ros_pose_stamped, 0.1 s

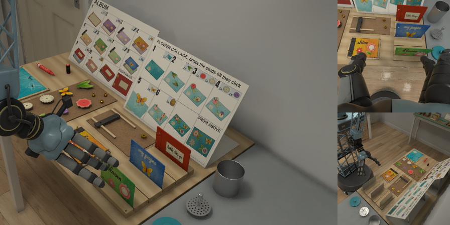R 602 -163 979, 68 -11 -72, -14 -99 1, 150, tips 0 -87 176, 30 122 159, 0 86 178, -30 125 157. Base. Camera 110 -757 1666, 67 45 -59, 61 -79 10
pose: {position: {x: 0.6025, y: -0.1629, z: 0.9790}, orientation: {x: 0.925, y: -0.065, z: 0.372, w: 0.031}}
gripper: {position: 0.1501}
thumb: {thumb_x: 0.0000, thumb_y: -0.0875, thumb_z: 0.1762}
index: {index_x: 0.0303, index_y: 0.1224, index_z: 0.1591}
middle: {middle_x: 0.0000, middle_y: 0.0859, middle_z: 0.1780}
ring: {ring_x: -0.0303, ring_y: 0.1246, ring_z: 0.1571}
base: {forward: 0.0000, left: 0.0000, turn_left: 0.000}

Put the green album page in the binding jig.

pose: {position: {x: 0.5860, y: -0.2023, z: 0.9758}, orientation: {x: 0.906, y: -0.065, z: 0.416, w: 0.031}}
gripper: {position: 0.1523}
thumb: {thumb_x: 0.0000, thumb_y: -0.0921, thumb_z: 0.1762}
index: {index_x: 0.0303, index_y: 0.1254, index_z: 0.1562}
middle: {middle_x: 0.0000, middle_y: 0.0908, middle_z: 0.1779}
ring: {ring_x: -0.0303, ring_y: 0.1246, ring_z: 0.1573}
base: {forward: -0.0002, left: 0.0000, turn_left: 0.000}
